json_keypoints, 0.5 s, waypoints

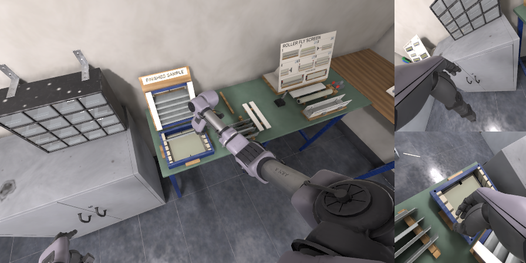R 507 -456 102, -5 -43 -90, 15 89 -43, 18, tips 15 30 125, 22 63 125, 5 63 126, -11 40 66, -27 38 59. L 469 222 217, 0 0 -100, -100 0 0, 96, tips 15 12 123, 26 -105 124, 5 -106 125, -16 -106 122, -40 -102 103. Base. Head -48 58. Camera 206 -51 887, 35 -39 -85, -74 -67 0
{"right": {"points": [513.4, -404.7, 209.7, 504.0, -473.3, 109.9, 509.9, -439.4, 93.3], "thumb": [14.9, 30.0, 124.6], "index": [21.9, 63.3, 125.3], "middle": [5.0, 63.1, 125.6], "ring": [-11.3, 40.0, 65.8], "little": [-27.0, 37.6, 59.4]}, "left": {"points": [469.1, 221.8, 337.0, 411.1, 221.7, 217.0, 527.1, 221.7, 217.0], "thumb": [15.0, 12.0, 123.1], "index": [25.9, -105.4, 124.4], "middle": [5.0, -106.2, 125.3], "ring": [-16.1, -106.4, 121.7], "little": [-39.7, -102.0, 103.2]}, "base": [0.0, 0.0, 0.000], "head": [-0.838, 1.013]}

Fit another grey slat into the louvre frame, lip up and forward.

{"right": {"points": [500.8, -487.1, 216.6, 465.1, -527.5, 107.7, 490.5, -501.5, 96.4], "thumb": [15.0, 29.7, 124.6], "index": [22.1, 63.0, 125.3], "ring": [-11.3, 40.0, 65.9], "little": [-27.4, 37.5, 58.8]}, "left": {"points": [469.2, 221.6, 337.0, 411.2, 221.6, 217.0, 527.2, 221.6, 217.0]}, "base": [0.0, -0.1, 0.000], "head": [-0.836, 1.013]}
